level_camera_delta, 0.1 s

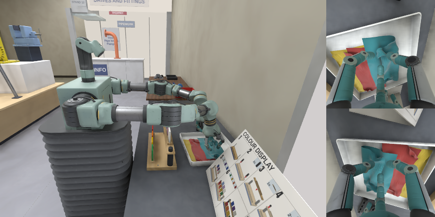R 293 528 759, 24 97 1, -90 21 38, 33, tips 0 -24 147, 21 12 147, -21 12 146. L 289 528 934, 24 97 1, 89 -22 40, 33, tips 0 24 147, 22 -12 147, -22 -12 146. Base. Camera 617, 1 37 93, 100 -1 0

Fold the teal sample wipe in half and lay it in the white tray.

R508514499501506503493t500504499i495497498m505497498 L500513492498491502488t500496499i495503499m505503499
